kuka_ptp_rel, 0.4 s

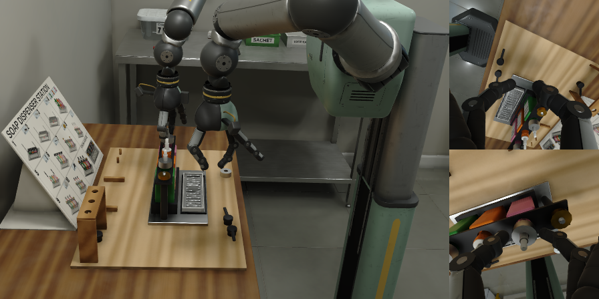R joints 117 12 -129 103 -52 19 -79, 510 -68 170, 0 0 -100, -24 -97 0, 40, tips 0 -29 145, 23 98 133, 0 28 147, -23 96 134. L joints 133 51 -128 135 -70 16 7, 396 252 250, 0 0 -100, 94 33 0, 21, tips 0 20 145, 23 -102 129, 0 -19 147, -23 -103 129. Torso joints 838. Base. Camera 453 1257 764, -7 -90 -43, -100 5 6

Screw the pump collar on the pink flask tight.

R: PTP_REL {A1 0.70, A2 -1.20, A3 -1.52, A4 -0.18, A5 1.54, A6 0.61, A7 -49.00}
R: GRIP(35.0)
R: SET_thumb({thumb_x 0.0, thumb_y 2.5, thumb_z 0.1})
R: SET_index({index_x 0.0, index_y 1.2, index_z 0.2})
R: SET_middle({middle_x 0.0, middle_y -4.4, middle_z -0.1})
R: SET_ring({ring_x 0.0, ring_y 2.8, ring_z -3.1})
L: PTP_REL {A1 -0.05, A2 0.05, A3 -0.05, A4 -0.01, A5 0.03, A6 -0.09, A7 -0.06}
L: GRIP(21.6)
